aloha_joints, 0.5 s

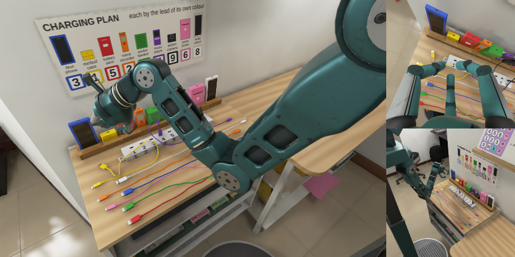R joints -24 14 120 25 -83 118, 511 217 202, 54 5 -84, -9 -99 -12, 25, tips 0 -21 152, 18 10 152, -18 10 153. Torso joints 742. Base. Camera 10 283 592, 61 -42 -67, -55 -83 1
[-0.424, 0.241, 2.090, 0.437, -1.451, 2.065, 0.17, 0.000, -0.021, 0.152, 0.018, 0.010, 0.152, -0.018, 0.010, 0.153, 0.742, 0.000, 0.000, 0.000]

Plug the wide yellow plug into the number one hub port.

[-0.412, 0.216, 1.939, 0.515, -1.042, 2.477, 0.17, 0.000, -0.020, 0.152, 0.018, 0.011, 0.153, -0.018, 0.010, 0.153, 0.742, 0.000, 0.000, 0.000]
